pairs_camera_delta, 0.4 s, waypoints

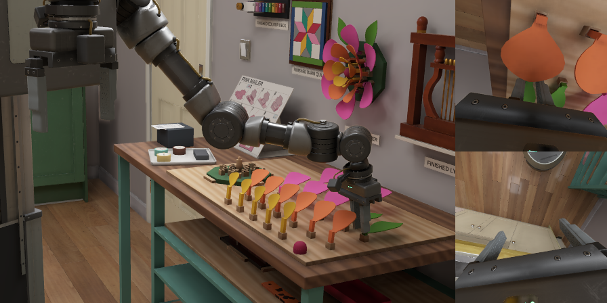R -210 -48 921, -2 97 23, 59 -17 79, 110. L 323 179 1612, 12 95 30, -45 -22 87, 21. Base. Camera 1432, 2 -97 -23

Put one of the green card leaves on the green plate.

R: position x=+0 y=+0 z=+0 | L: position x=+2 y=+7 z=+3 rotation rx=-0.5 ry=-0.1 rz=+0.2
